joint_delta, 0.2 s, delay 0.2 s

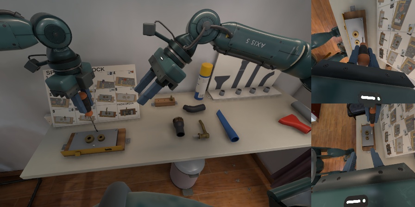R joints 95 50 -78 115 -62 63 -26, 398 -53 223, 0 69 -72, 100 0 0, 43. L joints 116 30 -108 96 113 -84 124, 460 114 164, -1 0 -100, 89 -46 -1, 25. Torso joints 251. Base. Head -14 41. Camera 110 -21 441, 73 -19 -66, -25 -97 0

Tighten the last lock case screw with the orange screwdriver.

R500499500498500501499500 L478504522505479490182475
